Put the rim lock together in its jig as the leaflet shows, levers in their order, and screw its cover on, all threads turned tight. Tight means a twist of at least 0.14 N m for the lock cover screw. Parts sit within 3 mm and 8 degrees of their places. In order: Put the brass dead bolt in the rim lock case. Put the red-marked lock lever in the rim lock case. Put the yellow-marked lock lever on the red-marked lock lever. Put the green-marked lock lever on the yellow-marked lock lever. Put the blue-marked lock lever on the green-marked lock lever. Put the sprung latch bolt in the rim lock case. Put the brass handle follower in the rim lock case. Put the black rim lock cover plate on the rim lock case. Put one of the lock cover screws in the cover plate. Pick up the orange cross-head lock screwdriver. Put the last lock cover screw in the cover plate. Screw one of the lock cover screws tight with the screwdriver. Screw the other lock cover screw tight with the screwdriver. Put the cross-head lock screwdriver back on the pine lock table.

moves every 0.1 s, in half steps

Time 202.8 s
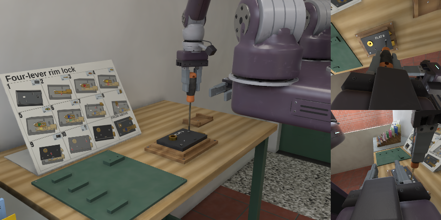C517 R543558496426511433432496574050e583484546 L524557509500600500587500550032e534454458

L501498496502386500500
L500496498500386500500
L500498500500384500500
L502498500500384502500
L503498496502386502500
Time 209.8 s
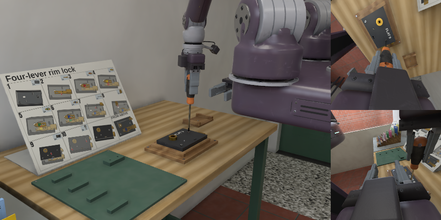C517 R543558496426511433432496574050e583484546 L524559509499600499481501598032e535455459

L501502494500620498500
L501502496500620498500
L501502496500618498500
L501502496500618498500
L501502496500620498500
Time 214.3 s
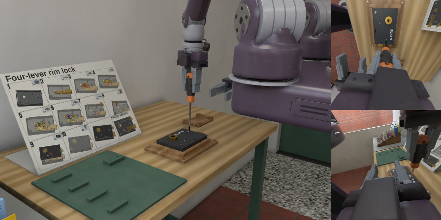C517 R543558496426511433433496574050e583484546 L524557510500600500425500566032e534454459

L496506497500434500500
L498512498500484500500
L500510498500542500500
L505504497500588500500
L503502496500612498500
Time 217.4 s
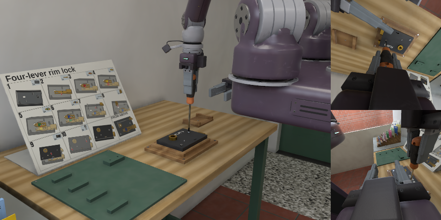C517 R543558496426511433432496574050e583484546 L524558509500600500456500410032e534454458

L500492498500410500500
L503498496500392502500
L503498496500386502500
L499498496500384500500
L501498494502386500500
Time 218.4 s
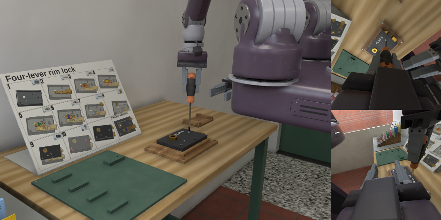C517 R543558496426511433432496574050e583484546 L524558509500600499600500499032e535454458

L501498496502386500500
L500498498500384500500
L502498500500384502500
L502498498502386502500
L500498498502386500500
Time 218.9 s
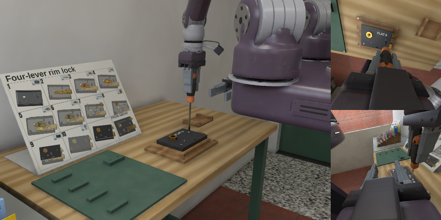C517 R543558496426511433432496574050e583484546 L524558509499600499550501587032e535454459

L501498496502386500500
L498498498500384500500
L500498500500384502500
L500496498502386502500
L500498498502388502500
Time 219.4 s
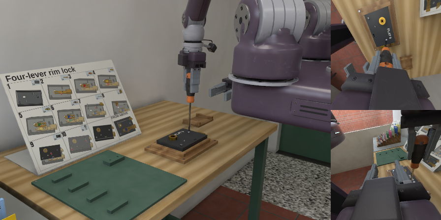C517 R543558496426511433432496574050e583484546 L524558509500600499449500586032e535455459

L499498496502396500500
L498506498500434500500
L500512498500474500500
L500510498
hold
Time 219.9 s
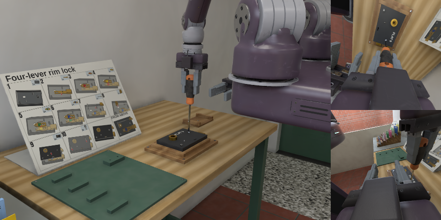C517 R543558496426511433432496574050e583484546 L524559510500600499413500550032e534456459

hold
L500502498500546498500
L503502496500592498500
L503502496500612498500
L503502496500614498500
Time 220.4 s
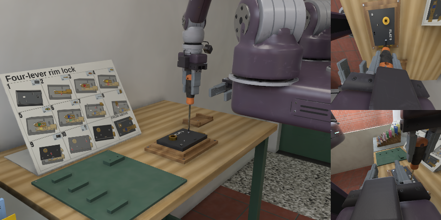C517 R543558496426511433432496574050e583484546 L524559509499600499450500586032e534456459

L503502496500614498500
L503502496500610498500
L503502496500596498500
L503502496500580498500
L499502496501572496500
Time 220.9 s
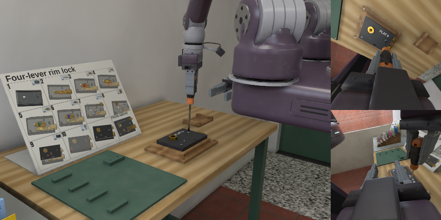C517 R543558496426511433432496574050e583484546 L524559509499600499537501593032e535455459

L499502496501570496500
L501502496500568498500
L504502499500568500500
L500502498500570498500
L503502496500570498500
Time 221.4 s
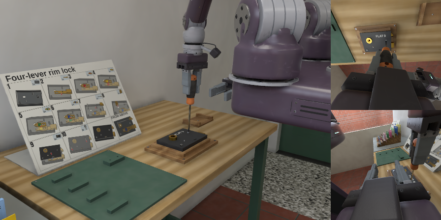C517 R543558496426511433432496574050e583484546 L524559509499600499584501554032e534456459

L502502498500570498500
L502502498500570498500
L498502498501568496500
L499502494503568496500
L503502494502570498500
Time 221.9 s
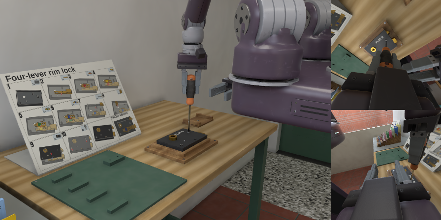C517 R543558496426511433432496574050e583484546 L524559509500600499600500496032e534455459

L500502498500570498500
L500502500498570498500
L500502498500570498500
L503502494502570498500
L503502494502566498500
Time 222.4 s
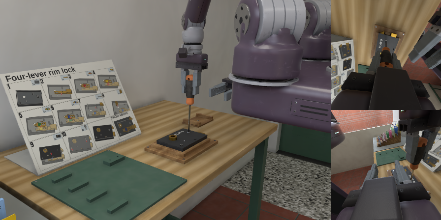C517 R543558496426511433432496574050e583484546 L524559509499600499579500438032e534455459

L500502498500552498500
L502502500498536498500
L500502498500528498500
L500498498500498500500
hold
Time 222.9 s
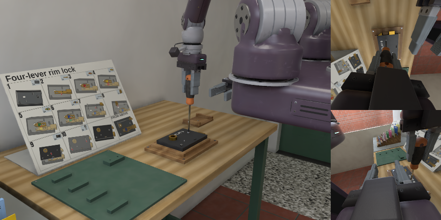C517 R543558496426511433433496574050e583484546 L523559509500600499561499421032e534456459

hold
hold
hold
L501494496
L500490498
L500488498
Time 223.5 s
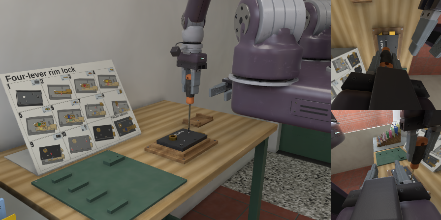C517 R543558496426511433432496574050e583484546 L524558509500600499563499422032e534455459

L500488498
L501492496
hold
hold
hold
L500486498
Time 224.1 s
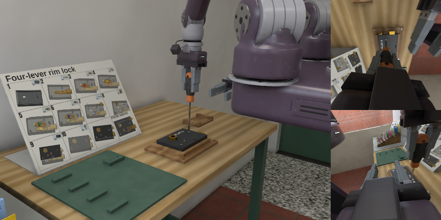C517 R543558496426511433432496574050e583484546 L524557509500600499563499422032e534454458

L500476498500496500500
L500480492502478500500
L498490487502454500500
L495496485500426500500
L495496483500406502500
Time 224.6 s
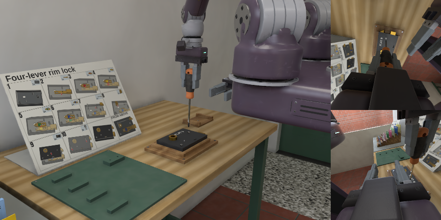C517 R543558496426511433432496574050e583484546 L523554508500600499584500446032e534452456

L495498473502396502500
L494496466502394502500
L489494459502392500500
L488496457502392500500
L488496457502392500500
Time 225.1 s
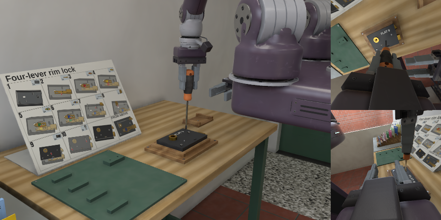C517 R543558496426511433432496574050e583484546 L521553499499600500592501540032e533447451

L488496459500394500500
L490494457502394500500
L492496458502392502500
L490496457502392500500
L489494459502392500500
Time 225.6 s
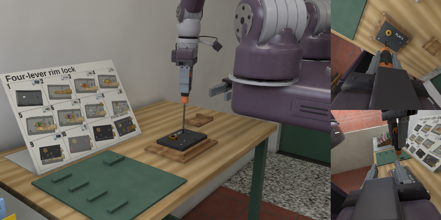C517 R543558496426511433432496574050e583484546 L517553489499600501517500599032e532443445

L489496459502394500500
R499498496 L491496464502394500500
R485498491 L493496470502392500500
R468498486 L497498475502396500500
R444500475 L496498481502414500500
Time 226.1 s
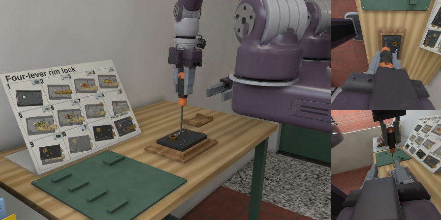C517 R540558495427511433432496574050e578484544 L515552481498600501427498568032e531440440

R423500467 L496498491500438500500
R418500460 L499496496500468500500
R423500455
R436500453
R447498455 L500498498500500500500
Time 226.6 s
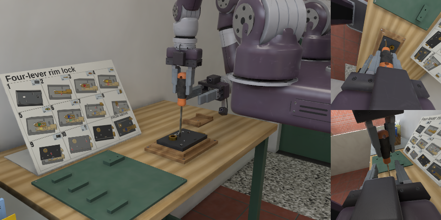C517 R520558484427511433432496573050e556484531 L515552480498600500411498545032e531440439

R464498465
R476500475
R487500485
R493498493500500500460 L502498498
R499498496500500500460
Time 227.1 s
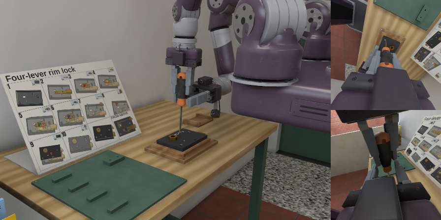C517 R513558479427511433432496573033e549484524 L514552480498600500411498545032e531440440

R500498498502500500467
hold
hold
R503500496500500500500
hold
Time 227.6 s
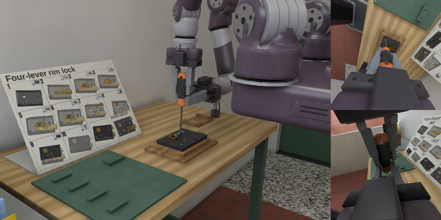C517 R513558479426511433432496574028e549484524 L515552479498600500411498545032e531440439

hold
hold
L500498498502500500538
hold
hold
R500498498
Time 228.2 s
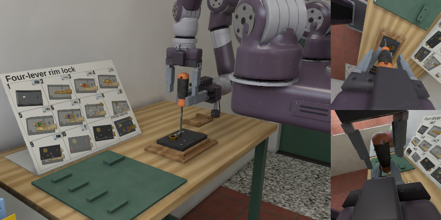C517 R513558479427511433432496574028e549484524 L515552479498600501411498545070e531440439

R504498501
R509498506
R519498516
R532496526
R545496539
